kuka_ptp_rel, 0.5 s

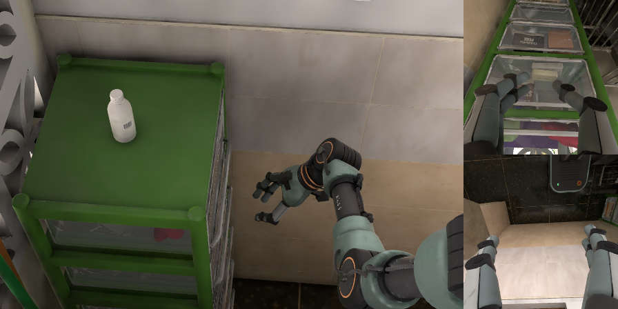R joints 13 120 139 -60 77 132, 314 -326 580, 0 0 -100, 0 100 0, 126, tips 0 -75 146, 12 74 147, -12 74 147. L joints 14 17 63 -22 -76 1, 476 523 141, 0 61 -79, -100 0 0, 34, tips 0 26 146, 12 -25 146, -12 -25 147. Torso joints 784. Camera -358 495 1476, 58 6 -81, 9 -100 -1

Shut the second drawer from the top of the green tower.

END
